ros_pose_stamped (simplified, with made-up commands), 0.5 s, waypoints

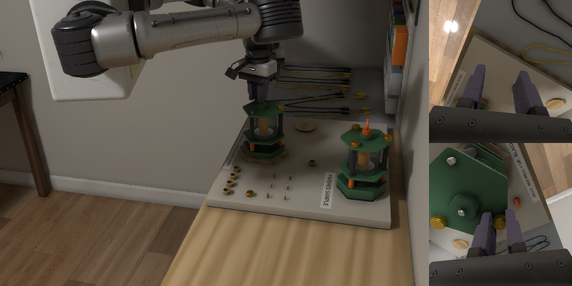R 383 134 187, 0 0 -100, -82 58 0, 17. L 425 352 154, 0 0 -100, 99 12 0, 42. Base. Camera 339 -1117 728, -6 87 -48, 100 4 -6
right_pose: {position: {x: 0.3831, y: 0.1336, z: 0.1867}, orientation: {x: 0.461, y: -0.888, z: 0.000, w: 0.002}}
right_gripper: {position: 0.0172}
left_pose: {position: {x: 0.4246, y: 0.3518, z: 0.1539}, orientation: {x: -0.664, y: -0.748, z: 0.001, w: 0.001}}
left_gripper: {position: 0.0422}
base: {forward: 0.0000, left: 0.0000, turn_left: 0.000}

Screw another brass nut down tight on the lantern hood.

right_pose: {position: {x: 0.3826, y: 0.1337, z: 0.1855}, orientation: {x: -0.089, y: -0.996, z: -0.001, w: 0.001}}
right_gripper: {position: 0.0118}
left_pose: {position: {x: 0.4243, y: 0.3518, z: 0.1537}, orientation: {x: -0.664, y: -0.748, z: 0.001, w: 0.001}}
base: {forward: 0.0000, left: -0.0001, turn_left: 0.000}
